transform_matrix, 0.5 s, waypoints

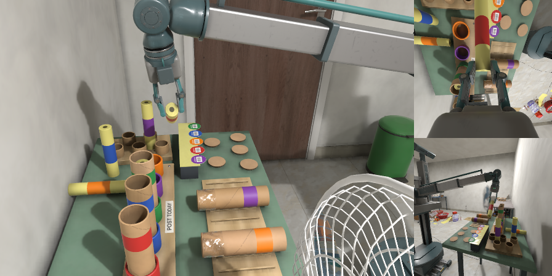R 940 2 256, -11 -16 -98, -98 -12 13, 31. Base. Camera 923 722 599, -8 -85 -51, -100 9 0
matrix: 0.143 -0.984 -0.108 0.940 -0.979 -0.124 -0.163 0.002 0.147 0.129 -0.981 0.256; gripper: 0.031
base: 0.000 0.000 0.000

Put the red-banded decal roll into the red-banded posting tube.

matrix: 0.143 -0.982 -0.123 0.965 -0.887 -0.182 0.425 0.181 -0.440 0.049 -0.897 0.367; gripper: 0.029
